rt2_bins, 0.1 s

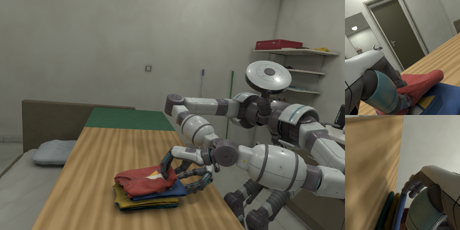R 757 173 60, 89 -18 -41, 24 97 8, 100, tips 21 -2 153, 30 118 154, 5 118 154. L 847 168 115, 31 -37 -88, -71 53 -47, 0, tips 26 -45 154, 32 -67 156, 6 -60 155. Base. Camera 1288 917 551, -49 -84 -22, -87 47 11

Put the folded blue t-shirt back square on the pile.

0 130 128 129 128 128 126 41 128 128 128 128 128 128 128 128 128 129 128 128 128 128 128 255 128 128 128 128 128 128 128 128 128 128 128 128
